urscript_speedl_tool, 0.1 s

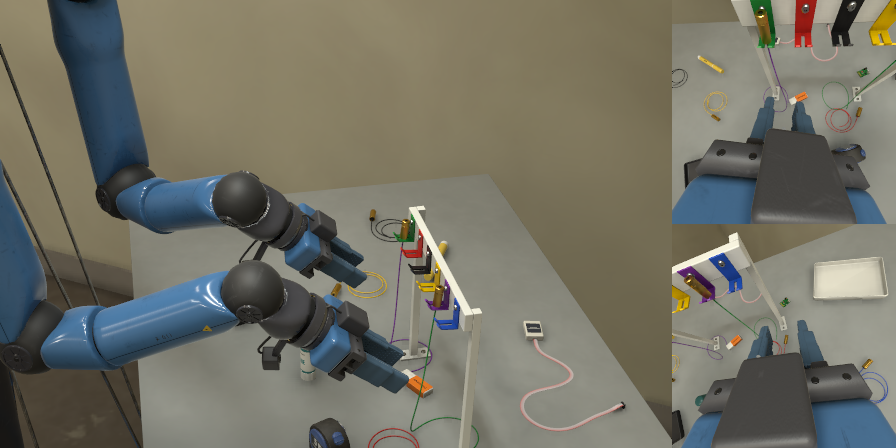R 76 851 1027, 78 62 11, 10 6 -99, 38. L 30 860 1269, 72 66 21, 10 20 -98, 28. Base. Camera 1929, 0 52 85, 100 0 0

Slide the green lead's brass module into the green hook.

speedl(in_tool([0.104, 0.121, -0.035, 0.18, 0.84, -0.23]), a=5) # right
rq_move(171) # right
speedl(in_tool([0.139, 0.232, -0.038, 0.00, 0.77, -0.34]), a=5) # left
rq_move(178) # left
set_base([0.000, 0.000, 0.00])
